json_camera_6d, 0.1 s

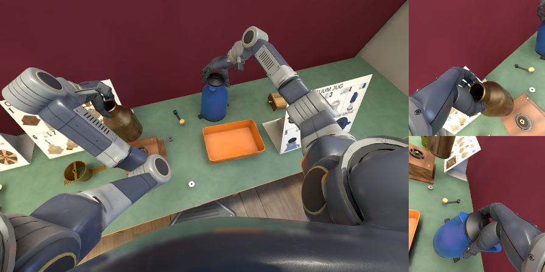R 55 -247 728, -2 46 89, -96 -26 11, 96, tips 15 -10 124, 21 104 125, 4 104 125, -12 105 122, -28 103 103. L -325 -98 542, -1 43 90, 14 89 -43, 49, tips 15 -16 125, 21 -80 125, 4 -80 126, -12 -74 122, -28 -75 109. Base. Head -10 62. Camera 751, 0 -47 -88
{"right": {"position": [0.055, -0.247, 0.728], "rotation": [-0.281, 0.849, -0.447, -0.960, -0.257, 0.114], "gripper": 0.096, "thumb": [0.015, -0.010, 0.124], "index": [0.021, 0.104, 0.125], "middle": [0.004, 0.104, 0.125], "ring": [-0.012, 0.105, 0.122], "little": [-0.028, 0.103, 0.103]}, "left": {"position": [-0.325, -0.098, 0.542], "rotation": [0.990, -0.125, 0.068, 0.142, 0.892, -0.429], "gripper": 0.049, "thumb": [0.015, -0.016, 0.125], "index": [0.021, -0.080, 0.125], "middle": [0.004, -0.080, 0.126], "ring": [-0.012, -0.074, 0.122], "little": [-0.028, -0.075, 0.109]}, "base": [0.000, 0.000, 0.000], "head": [-0.173, 1.082]}

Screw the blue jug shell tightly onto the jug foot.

{"right": {"position": [0.055, -0.247, 0.728], "rotation": [-0.281, 0.849, -0.447, -0.960, -0.257, 0.115], "gripper": 0.081, "thumb": [0.015, 0.002, 0.125], "index": [0.021, 0.102, 0.126], "middle": [0.004, 0.091, 0.125], "ring": [-0.012, 0.093, 0.122], "little": [-0.028, 0.095, 0.107]}, "left": {"position": [-0.325, -0.099, 0.540], "rotation": [0.990, -0.125, 0.068, 0.142, 0.892, -0.428], "gripper": 0.034, "thumb": [0.018, -0.044, 0.118], "index": [0.020, -0.061, 0.123], "middle": [0.004, -0.072, 0.124], "ring": [-0.012, -0.073, 0.122], "little": [-0.028, -0.075, 0.109]}, "base": [0.000, 0.000, 0.000], "head": [-0.174, 1.080]}
